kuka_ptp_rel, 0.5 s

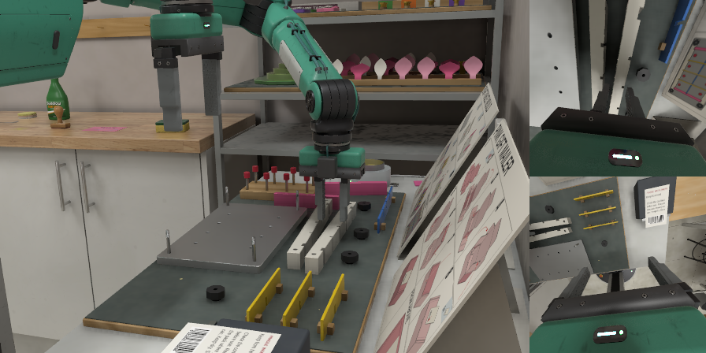R joints 90 39 -93 118 -91 88 -100, 485 -124 1124, 0 0 -100, 0 -100 0, 110. L joints 75 38 -106 89 77 -65 144, 592 213 888, 0 -1 -100, 100 -4 0, 30. Torso joints 790. Base. Camera 800 -799 1231, -31 92 -25, 95 31 -4

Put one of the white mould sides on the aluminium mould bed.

L: PTP_REL {A1 -1.56, A2 -0.87, A3 -0.16, A4 -2.07, A5 -1.10, A6 1.18, A7 -0.47}
